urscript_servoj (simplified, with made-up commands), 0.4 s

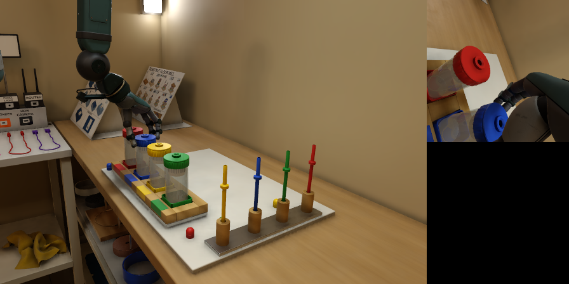R joints -5 48 138 -46 -26, 461 36 152, 13 -25 -96, 90 43 1, 65, tips 15 7 124, 21 87 126, 4 87 125. Torso joints 829. Base. Camera 137 -797 418, 53 80 -30, 84 -55 2
servoj([-0.0904, 0.8395, 2.4014, -0.8054, -0.4501])
rq_move(81)
set_thumb([0.015, 0.007, 0.124])
set_index([0.021, 0.087, 0.126])
set_middle([0.004, 0.087, 0.125])
set_torso([0.829])
set_base([0.000, 0.000, 0.0000])

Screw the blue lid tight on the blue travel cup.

servoj([-0.1354, 0.9736, 2.4607, -1.1996, -0.9346])
set_thumb([0.015, 0.006, 0.124])
set_base([0.000, 0.000, -0.0001])
